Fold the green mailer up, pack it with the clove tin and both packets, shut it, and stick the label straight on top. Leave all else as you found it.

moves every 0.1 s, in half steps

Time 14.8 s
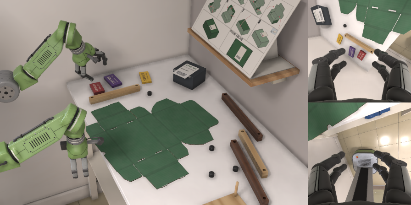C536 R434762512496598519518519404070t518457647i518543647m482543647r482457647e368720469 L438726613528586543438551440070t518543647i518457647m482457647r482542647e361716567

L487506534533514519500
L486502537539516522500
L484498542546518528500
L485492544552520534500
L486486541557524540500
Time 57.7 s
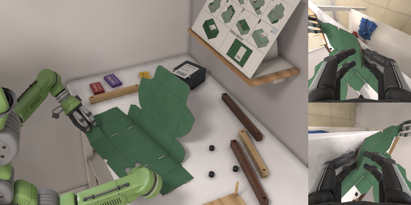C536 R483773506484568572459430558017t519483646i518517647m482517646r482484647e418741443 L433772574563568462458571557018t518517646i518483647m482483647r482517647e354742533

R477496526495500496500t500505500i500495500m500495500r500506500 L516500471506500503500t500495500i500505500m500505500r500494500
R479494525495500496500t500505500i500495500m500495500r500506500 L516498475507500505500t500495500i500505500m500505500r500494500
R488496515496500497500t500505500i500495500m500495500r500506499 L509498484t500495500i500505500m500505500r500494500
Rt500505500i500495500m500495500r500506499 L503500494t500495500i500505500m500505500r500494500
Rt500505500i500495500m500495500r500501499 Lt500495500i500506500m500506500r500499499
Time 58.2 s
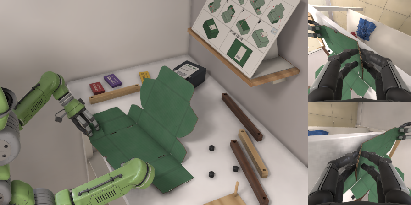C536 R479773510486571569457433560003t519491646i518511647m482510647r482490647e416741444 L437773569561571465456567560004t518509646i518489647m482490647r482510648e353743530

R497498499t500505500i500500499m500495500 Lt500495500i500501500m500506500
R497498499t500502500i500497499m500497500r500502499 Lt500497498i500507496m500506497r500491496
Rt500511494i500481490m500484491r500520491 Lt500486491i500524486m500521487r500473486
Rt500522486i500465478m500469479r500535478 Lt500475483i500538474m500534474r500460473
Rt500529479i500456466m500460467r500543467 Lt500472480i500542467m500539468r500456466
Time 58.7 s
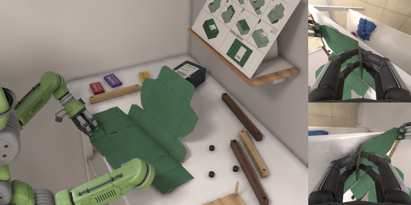C536 R479773511486571569457433560000t519495646i518509646m482506646r482492646e416741444 L437773569561571465456567560000t518505645i518492646m482495645r482507646e353743530

Rm500461469 Lt500473481i500542468m500539469r500457467
Rr500541468 L497498499r500458468
Ri500457468r500541469 Li500541469
hold
R501498497498500501500 L498498501499500503500
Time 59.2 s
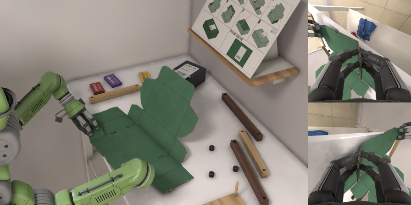C536 R479773511486571569457433560000t519496645i518508646m482505645r482493646e416741444 L437773569561571465456567560000t519505645i518492646m482495645r482507646e353743530

R505492502487500514500 L505492504491500516500
R513486507476498527500 L512486510482502530500
R518482513471498536500 L516482514475502538500
R520486512473500539500 L516486517470500538500
R520490508478504543500 L513490516469496535500
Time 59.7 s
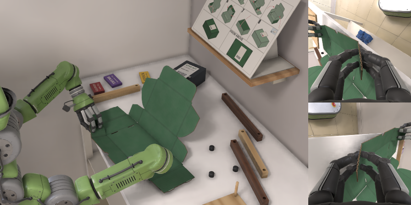C536 R482770513465576555475436573000t519496645i518508646m482505645r482493646e430734450 L440770571542576450439564546000t519505645i518492646m482495645r482507646e364736542

R518494504483508545500 L510494515467494531500
R516496501487510543500 L507496514463490529500
R516496501488512542500 L507498517461488525500e540462558
R518498500487516543500e562464515 L505500518461484525500e533468553
R517500498487520543500e556472511 L504500516463480524500
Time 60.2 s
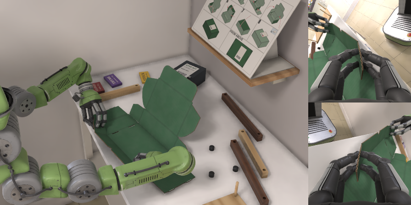C536 R486770514444564552508441580000t519495645i518508646m482506645r482493646e447723455 L442769574532564430421559517000t519505645i518492646m482494645r482506646e374726556

R516502496487524539500 L501502515467476524500
R512502493486528537500 L499504514469472523500
R509504491487530534500i500459469r500540469 L495504512471468522500
R509504491486532533500 L492504511474468523500
R509504491485534531500 L492504511475466525500
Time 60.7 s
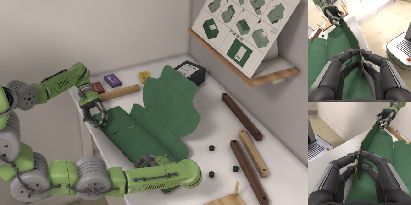C536 R488770514439550561545459579000t519495646i518507645m482507646r482494646e454720455 L443770576540550423411542481000t518505645i518493645m482493646r482505646e375723562

R510502490485534531500 L495504512476466527500
R509502491482534530500 L493502513479466529500i500539471m500541467r500460468
R509502491477534528500t500529479i500460470m500459467r500539469 L492502511480468531500
R509500491474534527500 L492500511481468533500
R508500489472532528500 L492500511482468534500
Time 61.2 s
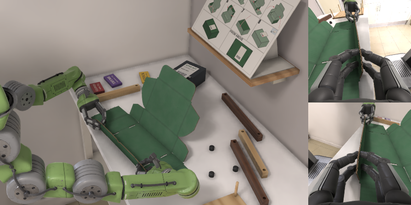C536 R489771515444544570574487566000t519495645i518507645m482507646r482495646e452720452 L444771577549544425414513451000t518505645i518493645m482493646r482505647e372723561

R509500491469530528500t500529480i500461471 L495500512484470538500
R510500490468528529500 L495502512484472538500t500473482i500539472m500542465r500460467
R510502490468526529500t500529481i500460470r500540467 L493502513485474540500i500540470m500542467r500459466
R510502490465526528500 L493504513484474542500e500496500
R509504491463524529500 L493504513485476544500
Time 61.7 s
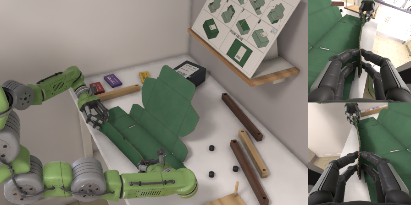C536 R490770516448546572585522547000t519495645i518506645m482508647r482495647e452718452 L446770578553546428429477433000t519505645i518493645m482492647r482505647e372721560

R508504489461524530500e501496502 L492506511485476544500
R508504489460524528500e496504502 L491506509488476545500
R506504490461524525500 L491504509489476547500
R503502489460524523500 L492504506490476546500
R504500491459524522500 L492500506492476545500
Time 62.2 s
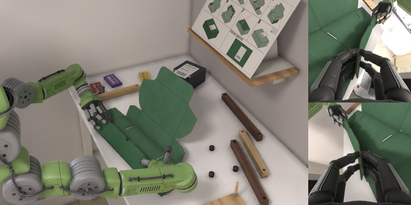C536 R491771517451553569582554517000t519495645i518507646m482507647r482495646e450718453 L446771578550553432458446427000t518505644i518493645m482492647r482505647e372719559

R507496496458524520500i500458468 L498496508494476544500
R510496497458522520500e507488512 L500496509494478544500
R511496499457518521500e517488518 L504496512495482546500
R513498502457516521500e526484523 L507498512493484547500i500541468m500542466r500460467
R514500504457514521500 L508498511494486548500
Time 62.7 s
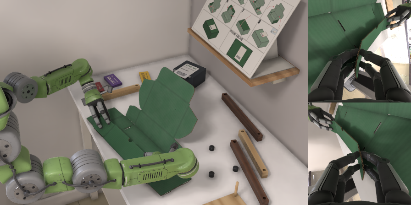C536 R492771518450565557571569483000t518494645i518506646m482508647r482496646e452714456 L448771579539565434494431428000t518506644i518494645m482492647r482504646e377713560

R513504502459514522500r500538469 L507504512495486546500
R511504499471508513500i500461469 L503504510496492531500t500471482i500538471r500461468
R507508496483502507500t500531480i500463471m500457465r500537470 L498508508
R503510494488500504500 L495508507501500511500t501469481i500535473m500543465r500462469
hold
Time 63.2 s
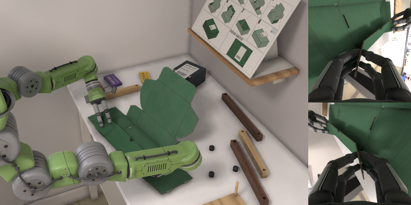C536 R493771519448568552564571471000t518491645i518503645m482509648r482496646e456710460 L449771580533568435508429430000t518508645i518496645m482491648r482503646e382709563

hold
Rt501532480i500465472
R505508493494498501500 L494508506501502506500
R501506488505494493500e491516491 L489506506504506491500e487522493
R498504483521488484500e492512493 L484504504507512476500e471538484
R494502480530484480500 L480502501512516467500
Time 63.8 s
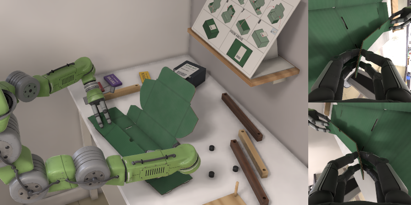C536 R493771519450566556569570480000t518492645i518504645m482508647r482496646e453713458 L449771579538566435498430428000t518507644i518495645m482492647r482504646e378714561

R493496479533484476500 L478498501512518462500
R493498479533482476500i500461469m500457464 L478498501511520460500i500539470m500543465
R497498481533478476500 L479498502511522460500
R500500482533474476500 L483500507513524461500i500540468m500543464
R502502483532474474500 L486502507514526463500
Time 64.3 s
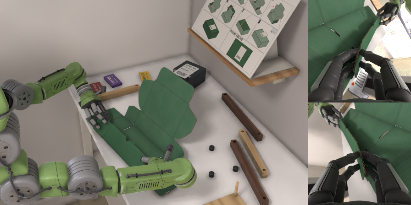C536 R491771517452556568582556513000t518495644i518507646m482508647r482496646e449718453 L446771578549555433462444426000t518505644i518493646m482492647r482504646e372720558

R506502486531474472500t500528482i499459468 L489502508517528464500
R506500486531474472500 L489500508519528463500
R507498487529472469500 L490498510521526462500
R505498488526474468500 L490498510522526464500
R505498488525474466500 L490498510524526465500
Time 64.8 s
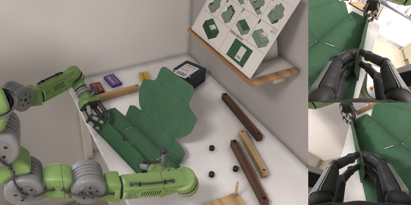C536 R491771516448547571585528544000t519495644i518507646m482507647r482495646e451721452 L445771578552547428432472432000t519505644i518493646m482492647r482505646e372723560

R505498488525474466500 L491500509525528466500t500473483m500542466r500460466
R506498490524472465500 L494500510528528467500
R507498492520474465500t500521488i499466478m499466476r499531479 L494500510527526470500t500479488i500533478m500534477r500467477
R509498491510482476500t500507496i500487494m500487493r500512494 L494500510520518483500t500493497i500513495m500513494r500487494
Rt500499500i500499500m500501500r500499500e499516498 Lt500501500i500501500m500499500r500501500
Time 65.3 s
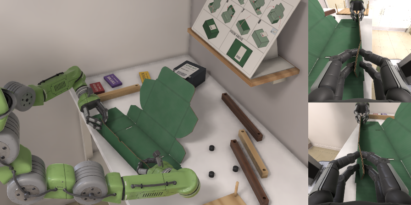C536 R490771515445545570577496563000t519495644i518508646m482507647r482494647e453722453 L445771578550545426416504446000t519505644i518492646m482492648r482506647e373724562

R507500492t500498500i500501500m500501500 L494502510t500501500i500499500r500501500
R505500493497500495500t500498500m500502500r500500499 Lt500502499i500499499m500498499r500501499
Rt500498500i500501499m500502500r500500499 Lt500502499i500499499m500498499r500501499
Rt500494500i500505499m500507499r500494499e497508499 Lt500506500i500495499m500493499r500506499e500498500
Rt500487501i500513499m500512499r500486499 Lt500515502i500489500m500488500r500514499
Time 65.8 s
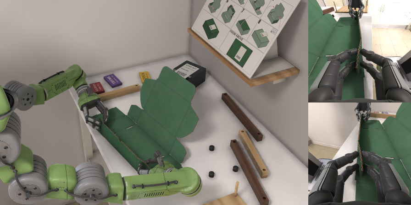C536 R491771515445547569577495564004t519490645i518511646m482511647r482490646e453723452 L444771579549547426415505447005t519509644i518489646m482489647r482510647e373723562

Rt500487501i500512500m500512499r500487500 Lt500514502i500489500m500489500
Rt500490501m500508500r500491500 Lr500509500
Rt500495501
Ri500501500r500499500
Rt500500501
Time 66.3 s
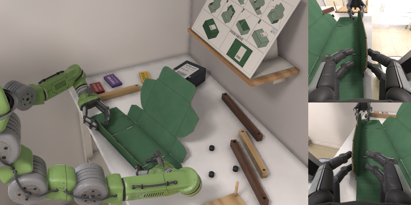C536 R491771515445547569577495564030t519476646i518522646m482522646r482478646e452724452 L444771579549547426415505447029t519523646i518478646m482478647r482522646e373723562

Rt500502500
R500498496499500498500 L496498502503500501500
R516496483491500491500 L487494523513498507500
R535490468479498482500 L479490545523498513500t500499501
R543486461473498476500 L474486554531500515500
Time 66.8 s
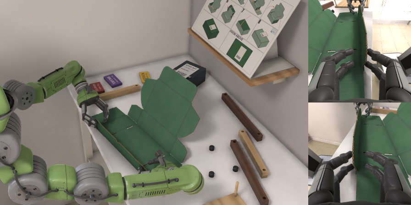C536 R495771511448555565576495565028t519478646i518522646m482522647r482478646e453722452 L442771584547555431415505447029t519523646i518478646m482478647r482522647e372722563

R539484459476496472500 L473484548534504513500
R524482460482490466500 L474480532538514507500
R509476466490480460500 L476476515542526498500
R497474477498466458500 L480474501540538490500
R492472484504454460500 L482474496536544483500
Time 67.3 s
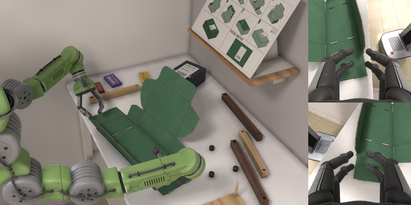C536 R501766502462577551563480575028t519478646i518522646m482522647r482478646e450721451 L436766592536577448408519466028t519522647i518478646m482478647r482522647e371720560

R489474488507450462500 L484474495533548480500
R488478490506452465500 L484476495529546482500
R492486493504468478500 L489484497519530490500
L495494498507512496500
hold
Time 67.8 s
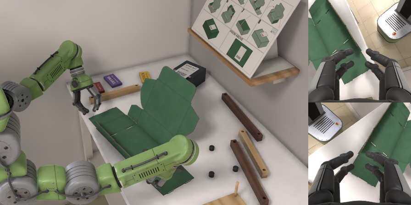C536 R499762500466584543529466589028t519478646i518522646m482522647r482478646e447721452 L433762591531584455406534500028t519522647i518478646m482478647r482522647e371720557

hold
hold
R497498499
hold
L499500498
L500500500
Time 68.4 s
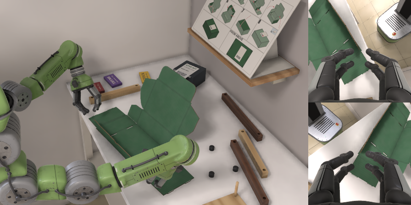C536 R499762500466584543529466589028t519478646i518522646m482522647r482478646e447721452 L433762592530583454406534500028t519522647i518478646m482478647r482522647e371720557

hold
hold
hold
R496498497 L495498496
R492498493 L494498492 B503500501
R488498486 L492498489 B506500502
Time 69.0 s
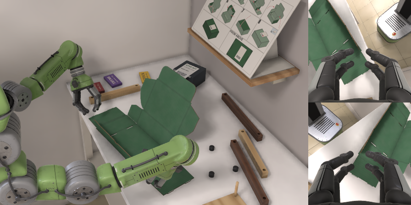C536 R499762500466584543529466589028t519478646i518522646m482522647r482478646e447721452 L433762591531583454406534500028t519522647i518478646m482478647r482522647e371720557

R486500482500502500500 L489498488500502500500 B510500503
R483502480 L487502484 B512500504
R480500479 L485500481500502500500 B514500504
R476498476 L483500477 B514500504
R475498475500502500500 L482498478500502500500 B514500504
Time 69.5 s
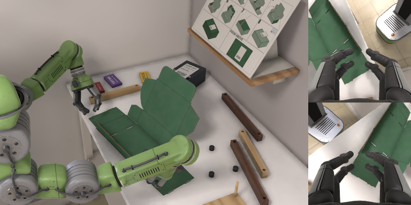C536 R499762500466584543529466589028t519478646i518522646m482522647r482478646e447722454 L433762592531584454406534500028t519522647i518478646m482478647r482522647e372721556

R477498474 L483498480 B513500504
R480498479 L484498483500502500500 B512500504
R485498485 L488498486 B509500503
R490500490 L493498490 B506500502
hold
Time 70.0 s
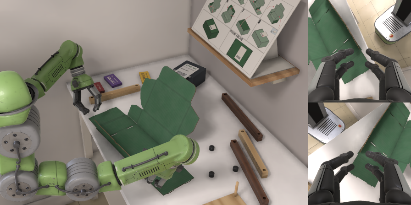C536 R500762500466584543529466589028t519478646i518522646m482522647r482478646e446722455 L433762592530584454406534500028t519522647i518478646m482478647r482522647e373721556

hold
R496498497500502500500
hold
hold
hold
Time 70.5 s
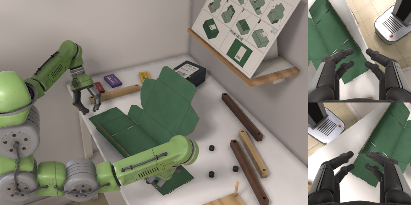C536 R499762500466584543530466589028t519478646i518522646m482522647r482478646e446722455 L433762592531584454406534500028t519522647i518478646m482478647r482522647e373721556

hold
hold
hold
R505470536483522493500t500497500i500503500m500503500r500497500e496484518 L491508491506516490500t499497500i500502500m500503500r500498500
R512446573465542489500t500491500i500508500m500509500r500492500e496464539 L485518485513532482500t499494500i500504500m500506500r500495500
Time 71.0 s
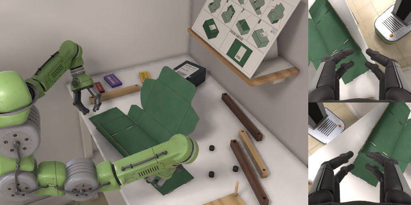C536 R500760502469586541534469589029t519478646i518523646m482522647r482477646e446721456 L433763591531584454407536504028t519522647i518478646m482479647r482522647e372722555

R505442599461548487500t500486500i500514500m500514500r500487500e497460554 L482526483516538478500i500504500
R491456607464544487500t500484500i500516500m500517500r500484500 L483526484516538478500t500494500i500504500m500506500r500495500
R478472609469540489500 L484524483516540478500t500494500i500504500m500506500r500495500
R471484608472536490500m500507500 L483522482516540478500t500494500i500504500m500506500r500495500
R460496603475532491500 L484524479516540478500t500495500i500504500m500505500r500495500
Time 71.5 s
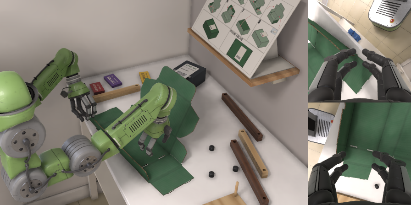C536 R498751529491598519564492576064t519460646i518540646m482540647r482460646e445712472 L429769587531584456424550541012t518512647i518484646m482487647r482515647e369730550

R447498601475530491500 L485524481516538478500i500504500r500495500
R438504596477530492500 L483524482516538478500i500504500
R440514588480526492500 L484522483514536479500t500499499i500501500m500502499r500499499
R458550558488516495500 L489514488509524486500t500500499i500503500m500501500r500499500
R479584525496508497500
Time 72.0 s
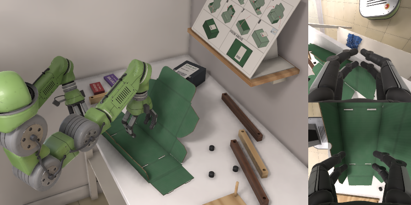C536 R485755552500600500580500560065t519459646i518540646m482540647r482460646e442707489 L425775583533584456450555567005t518509646i518488646m482491647r482510646e366736545

R496606500 Lt500501500
R502602495502500499500
R501578493
R500548496
R498532496
